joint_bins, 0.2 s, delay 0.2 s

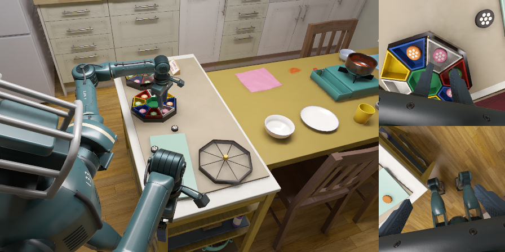R joints 124 12 -88 92 -56 97 -96, 352 21 254, 0 0 -100, 0 -100 0, 110. L joints 75 122 -73 97 95 -92 -40, 174 651 91, -1 6 -100, -28 -96 -5, 30. Torso joints 264. Base. Camera 438 -337 937, -10 71 -70, 98 18 5

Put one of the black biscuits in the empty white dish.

128 128 128 128 128 128 128 255 127 126 130 133 130 127 143 98 128 128 128 128
